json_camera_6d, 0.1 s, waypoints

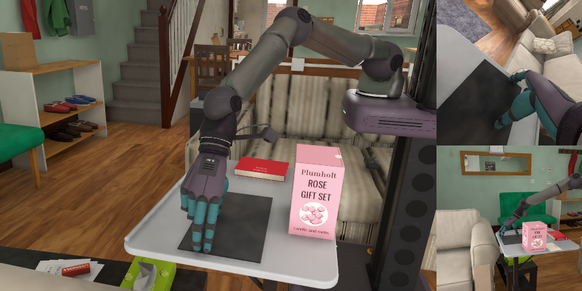R -15 154 662, -6 92 38, -22 36 -90, 96, tips 15 -12 123, 24 106 124, 6 108 125, -10 40 66, -22 39 59. Camera 698, 2 -94 -34
{"arm": {"position": [-0.015, 0.154, 0.662], "rotation": [0.973, 0.141, -0.182, -0.222, 0.363, -0.905], "gripper": 0.096, "thumb": [0.015, -0.012, 0.123], "index": [0.024, 0.106, 0.124], "middle": [0.006, 0.108, 0.125], "ring": [-0.010, 0.040, 0.066], "little": [-0.022, 0.039, 0.059]}}

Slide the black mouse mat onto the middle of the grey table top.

{"arm": {"position": [0.014, 0.139, 0.712], "rotation": [0.972, 0.141, -0.187, -0.227, 0.366, -0.902], "gripper": 0.096, "thumb": [0.016, -0.013, 0.123], "index": [0.024, 0.106, 0.124], "middle": [0.006, 0.105, 0.125], "ring": [-0.010, 0.040, 0.065], "little": [-0.021, 0.039, 0.059]}}
